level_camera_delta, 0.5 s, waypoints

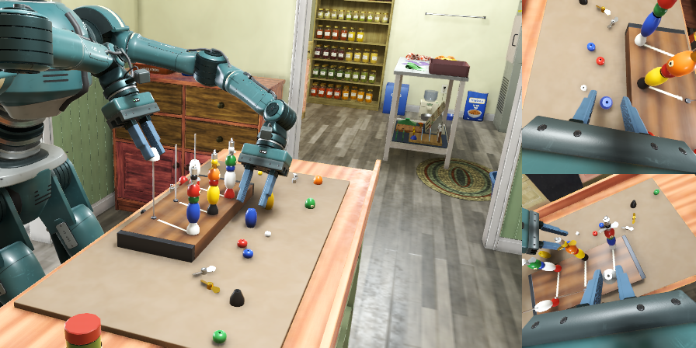R -203 314 999, 51 82 -26, -46 0 -89, 24. L 7 429 1055, -26 82 -51, -89 0 45, 44. Base. Camera 508, 2 33 94, 100 -6 0

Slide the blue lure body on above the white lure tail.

R500563500500500500476 L500535500 B500500500
